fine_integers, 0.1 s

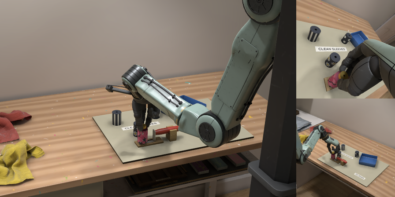R 613 89 92, 0 0 -100, 71 -71 0, 18, tips 20 36 148, 31 73 150, 8 72 149, -14 48 74. Base. Camera -833 725 933, 83 -37 -42, -40 -92 2
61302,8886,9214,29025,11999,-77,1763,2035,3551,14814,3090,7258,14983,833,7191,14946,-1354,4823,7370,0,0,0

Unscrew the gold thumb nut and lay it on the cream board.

61322,8895,9204,26859,16273,62,301,2061,4289,14651,2966,6967,14910,817,6800,14784,-1354,4923,7070,4,0,0
